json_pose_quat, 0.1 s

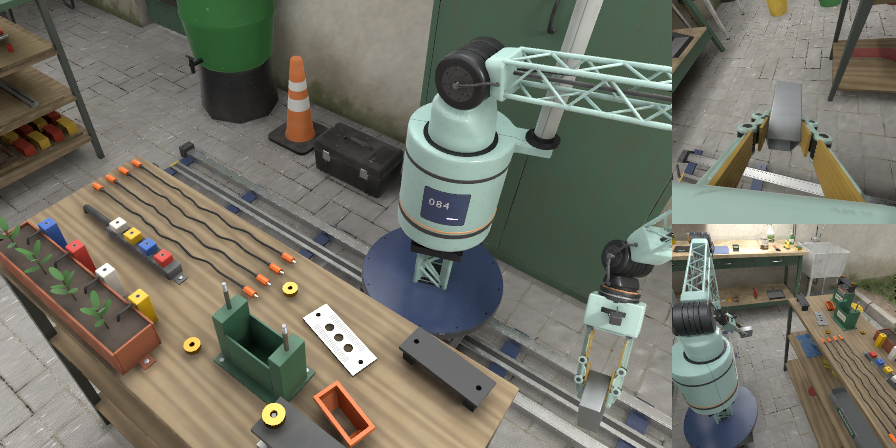R 447 458 486, 65 2 -76, -26 -93 -25, 48. Base. Camera 1239 35 1695, -67 -21 -71, -30 95 0
{"arm": {"position": [0.447, 0.458, 0.486], "rotation": [0.075, -0.923, 0.170, -0.337], "gripper": 0.048}, "base": [0.000, 0.000, 0.000]}

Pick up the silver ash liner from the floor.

{"arm": {"position": [0.460, 0.465, 0.538], "rotation": [0.102, -0.902, 0.242, -0.342], "gripper": 0.034}}
